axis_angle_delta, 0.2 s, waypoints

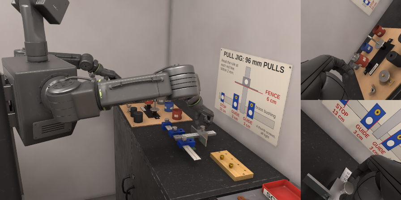R 648 -174 93, -1 -1 -100, 95 -31 -1, 15, tips 12 20 104, 13 57 105, 5 38 58, -8 35 52, -18 34 47. L 513 380 160, 32 12 -94, -90 36 -26, 53, tips 12 -6 104, 20 -72 105, 5 -72 106, -8 -34 56, -18 -33 50. Base. Camera -132 -866 561, 55 77 -33, 81 -58 2

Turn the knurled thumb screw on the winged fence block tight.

right position: 0.0 -0.1 0.1; rotation: 0.19 -0.87 0.45 0.8; gripper: 0.2; thumb: -1.4 0.9 -0.1; index: 1.3 -0.8 -0.1; middle: 0.0 0.0 -0.1; ring: 0.0 0.0 0.0; little: 0.0 0.0 0.0
left position: 0.0 -0.1 0.0; gripper: 5.4; thumb: 0.0 0.1 0.0; index: 0.0 0.0 0.0; middle: 0.0 0.0 0.0; little: 0.0 0.0 -0.1
base: 0.0 0.0 0.0
